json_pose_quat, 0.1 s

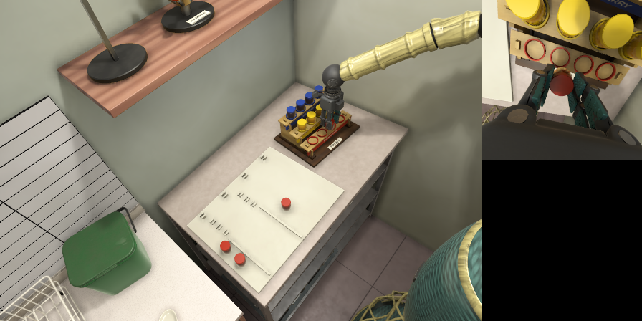R 730 -421 158, 0 1 -100, -14 -99 -1, 36. Base. Camera 274 438 1123, 51 -38 -77, -74 -65 -16
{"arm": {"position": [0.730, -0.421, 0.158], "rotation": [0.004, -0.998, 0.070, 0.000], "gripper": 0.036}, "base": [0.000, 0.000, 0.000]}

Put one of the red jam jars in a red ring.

{"arm": {"position": [0.735, -0.473, 0.161], "rotation": [0.000, -0.998, 0.070, -0.001], "gripper": 0.032}}
